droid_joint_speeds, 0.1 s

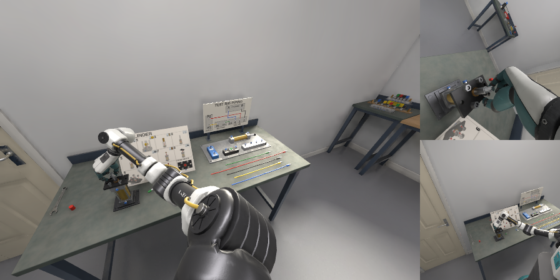R joints 44 31 70 58 -91 -72, 590 -393 1040, 24 -8 -97, 44 90 3, 12, tips 15 28 125, 15 66 126, 6 43 74, -11 42 64, -22 40 59. Torso joints 444. Base. Head -74 35. Camera 16 -90 1564, 22 -79 -57, -96 -27 0

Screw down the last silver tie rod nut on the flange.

[0.45, -0.13, -0.69, -0.22, -0.26, 0.20, 0.88, 0.000, 0.000, 0.000, 0.000, 0.000, 0.000, 0.000, 0.000, 0.000, 0.000, 0.000, 0.000, 0.000, 0.000, 0.000, 0.000, 0.000, 0.000, 0.00, 0.00, 0.00]
